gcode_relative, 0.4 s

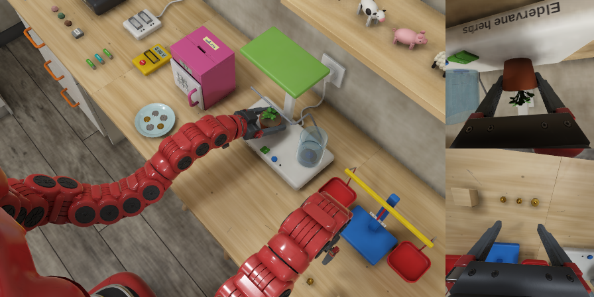R 645 -300 83, 0 1 -100, 0 100 1, 80. L 848 47 64, 88 -15 -46, 17 99 0, 64. Camera 303 -429 1152, 29 40 -87, 76 -65 -4

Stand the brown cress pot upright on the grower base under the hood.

T1 G91 G1 X0.0 Y-0.1 Z0.0
T2 G91 G1 X0.1 Y-0.6 Z-0.2 A0.1 B0.1 C0.1 S80.0
